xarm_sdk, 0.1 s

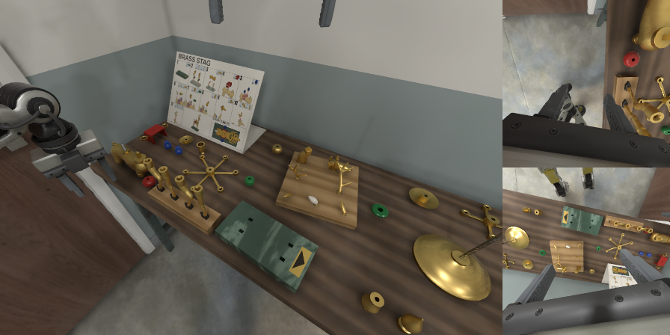R 402 30 494, 0 0 -100, 0 100 0, 110. L 391 430 152, 0 -1 -100, 77 -63 0, 62. Base. Head 8 45. Camera 120 12 533, 70 10 -71, 14 -99 0
right.set_servo_cartesian([402.4, 30.3, 493.9, 180.0, 0.2, 180.0])
right.set_gripper_position(850)
left.set_servo_cartesian([391.1, 430.0, 151.5, 179.8, 0.4, 50.6])
left.set_gripper_position(477)
base.move(0.0, 0.0, 0.0)
head.move(8.0, 45.1)

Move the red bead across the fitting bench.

right.set_servo_cartesian([402.8, 30.2, 493.9, 180.0, 0.1, 180.0])
left.set_servo_cartesian([445.8, 428.5, 120.5, 180.1, 0.0, 51.1])
base.move(-0.1, -0.1, 0.0)
